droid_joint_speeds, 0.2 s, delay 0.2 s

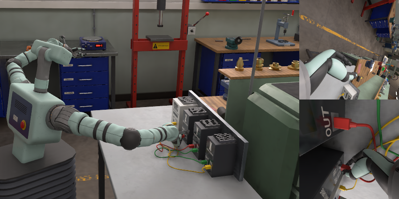R joints 55 81 -52 82 -79 33 -32, 667 -403 44, 91 42 -2, -4 3 -100, 3, tips 13 28 104, 14 48 105, 5 38 53. L joints 38 100 -6 85 140 -55 142, 596 446 342, 74 -65 17, -39 -20 90, 13, tips 13 -21 104, 13 -58 105, 5 -36 62. Torso joints 174. Base. Camera -621 -1565 914, 62 69 -36, 75 -66 4

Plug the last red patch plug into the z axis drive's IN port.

[0.02, -0.07, 0.02, -0.14, 0.04, 0.07, -0.13, 1.00, -0.001, 0.001, 0.000, 0.000, -0.001, 0.000, 0.000, 0.000, 0.000, 0.02, -0.01, -0.02, 0.00, -0.01, -0.01, 0.01, 0.84, 0.000, 0.000, 0.000, 0.000, 0.000, 0.000, 0.000, 0.000, 0.000, 0.000, 0.000, 0.000, 0.00]
